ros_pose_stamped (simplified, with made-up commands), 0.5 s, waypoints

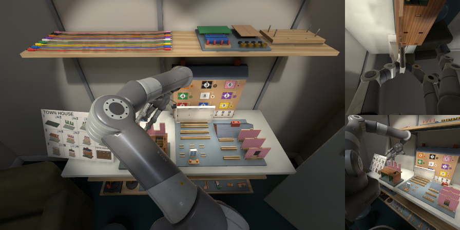R 636 98 314, 13 66 -74, -96 27 7, 6, tips 0 -17 175, 30 96 176, 0 12 177, -30 95 176. Base. Camera 19 133 890, 68 -21 -70, -30 -96 0
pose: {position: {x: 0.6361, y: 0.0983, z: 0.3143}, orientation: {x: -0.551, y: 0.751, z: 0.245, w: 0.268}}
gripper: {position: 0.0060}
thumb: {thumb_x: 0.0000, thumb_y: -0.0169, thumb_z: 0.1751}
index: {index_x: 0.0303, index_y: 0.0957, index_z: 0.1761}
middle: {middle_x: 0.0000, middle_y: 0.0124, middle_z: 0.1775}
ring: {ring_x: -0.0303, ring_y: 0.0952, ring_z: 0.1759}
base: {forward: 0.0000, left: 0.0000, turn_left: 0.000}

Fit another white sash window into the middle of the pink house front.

pose: {position: {x: 0.6418, y: 0.1031, z: 0.3033}, orientation: {x: -0.548, y: 0.750, z: 0.250, w: 0.273}}
gripper: {position: 0.0000}
thumb: {thumb_x: 0.0000, thumb_y: -0.0036, thumb_z: 0.1703}
index: {index_x: 0.0303, index_y: 0.0953, index_z: 0.1763}
middle: {middle_x: 0.0000, middle_y: -0.0080, middle_z: 0.1680}
ring: {ring_x: -0.0303, ring_y: 0.0948, ring_z: 0.1761}
base: {forward: -0.0001, left: 0.0000, turn_left: 0.000}
